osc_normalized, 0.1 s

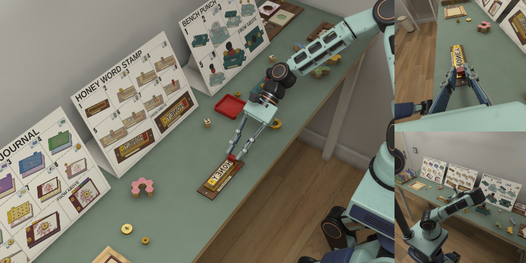R 472 155 61, 9 79 -61, 99 -2 13, 23. Base. Camera 12 1038 1175, 39 -57 -72, -82 -57 1

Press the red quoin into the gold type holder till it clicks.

[0.000, 0.005, -0.014, 0.000, 0.000, 0.000, 0.81, 0.000, 0.000, 0.000]
